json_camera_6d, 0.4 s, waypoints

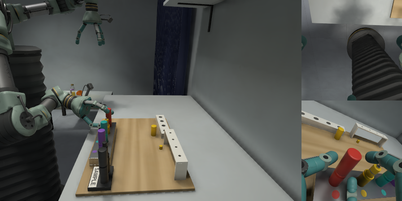R -179 61 739, 94 32 -14, -25 33 -91, 49, tips 0 -33 147, 28 17 147, -28 17 146. L -303 -308 964, -4 94 33, 61 29 -74, 142, tips 0 82 147, 71 -41 147, -71 -41 147. Base. Camera 400, 4 -94 -33
{"right": {"position": [-0.179, 0.061, 0.739], "rotation": [0.250, -0.888, -0.387, -0.249, 0.327, -0.912], "gripper": 0.049, "thumb": [0.000, -0.033, 0.147], "index": [0.028, 0.017, 0.147], "middle": [-0.028, 0.017, 0.146]}, "left": {"position": [-0.303, -0.308, 0.964], "rotation": [0.792, -0.169, 0.587, 0.609, 0.286, -0.740], "gripper": 0.142, "thumb": [0.000, 0.082, 0.147], "index": [0.071, -0.041, 0.147], "middle": [-0.071, -0.041, 0.147]}, "base": [0.000, 0.000, 0.000]}

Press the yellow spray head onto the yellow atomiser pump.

{"right": {"position": [-0.202, 0.023, 0.732], "rotation": [0.248, -0.889, -0.386, -0.249, 0.327, -0.912], "gripper": 0.050, "thumb": [0.000, -0.033, 0.146], "index": [0.028, 0.016, 0.146], "middle": [-0.028, 0.016, 0.146]}, "left": {"position": [-0.303, -0.308, 0.964], "rotation": [0.792, -0.169, 0.587, 0.609, 0.285, -0.740], "gripper": 0.142, "thumb": [0.000, 0.082, 0.147], "index": [0.071, -0.041, 0.147], "middle": [-0.071, -0.041, 0.147]}, "base": [0.000, 0.000, 0.000]}
